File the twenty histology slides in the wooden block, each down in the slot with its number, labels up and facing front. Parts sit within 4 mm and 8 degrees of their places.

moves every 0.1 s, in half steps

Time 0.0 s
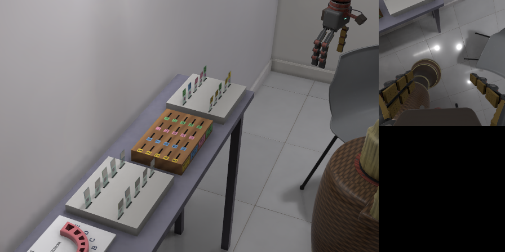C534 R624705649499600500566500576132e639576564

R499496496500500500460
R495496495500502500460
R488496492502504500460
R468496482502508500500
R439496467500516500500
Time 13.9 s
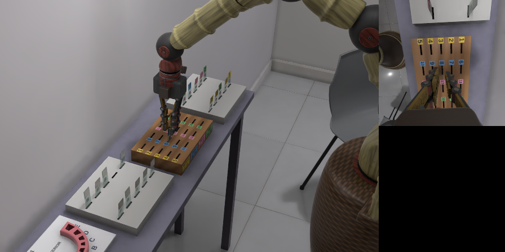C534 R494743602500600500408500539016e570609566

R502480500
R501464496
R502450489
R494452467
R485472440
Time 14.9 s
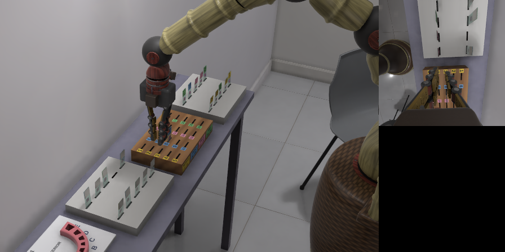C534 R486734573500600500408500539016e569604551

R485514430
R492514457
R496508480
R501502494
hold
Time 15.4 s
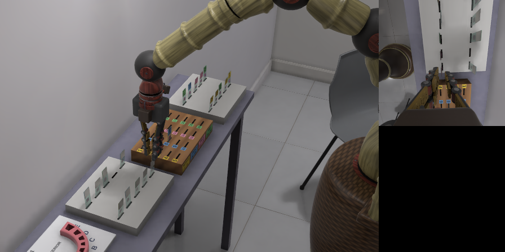C534 R483738562500600500408500539016e567606546

hold
hold
R502504500
R500514502
R500524502
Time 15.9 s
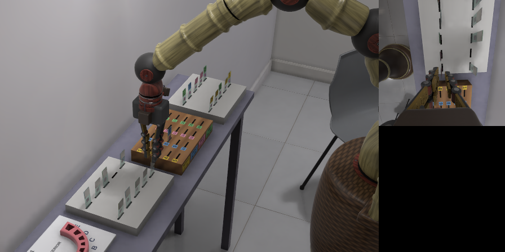C534 R482739562500600500408500539016e566607546

R502526500
R504520499
R502510500
R502504502
hold
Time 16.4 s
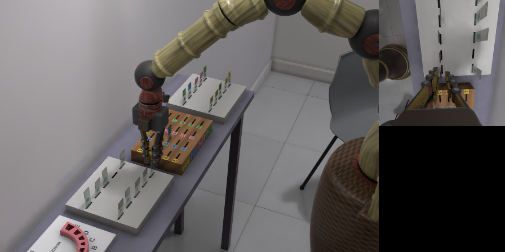C534 R482745562500600500408500539016e564610547

hold
hold
R504496499500500500484
hold
hold
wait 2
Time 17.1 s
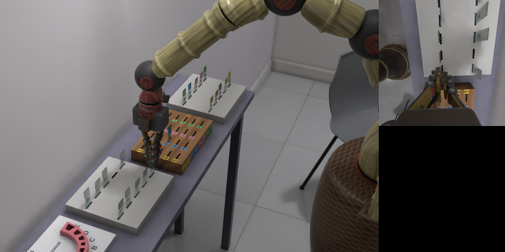C534 R482745562500600500408500539001e564610547

hold
R502490500
R502482500
R502462500
R504436501
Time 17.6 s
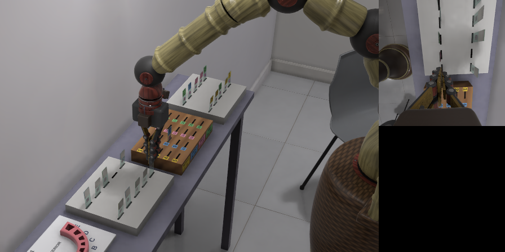C534 R482740562500600500408500539000e565608546

R504414501500502500500
R504408501500504500500
R506418509500514500500
R508436519500530498500
R512460530500548498500
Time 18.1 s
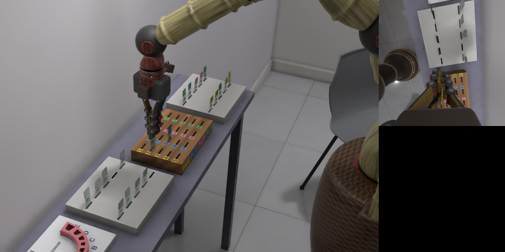C534 R483720564500600500416500554000e573599546

R514478542500564500500
R519492545500572500500
R519496547500576500500
R519496547502576500500
R519496547502576502500
